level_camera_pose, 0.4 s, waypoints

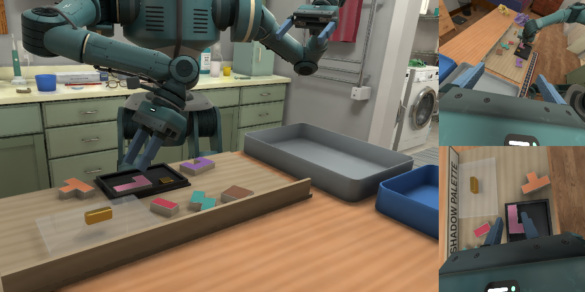R -155 272 662, -42 82 -40, -68 1 73, 39. L 211 24 964, -54 53 -65, -78 -2 63, 110. Base. Camera 355, 2 33 94, 100 -5 0
R461568416458582460432501573039 L553506491446553435422498563110 B500500500

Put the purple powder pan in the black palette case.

R468567425483582446405501532039
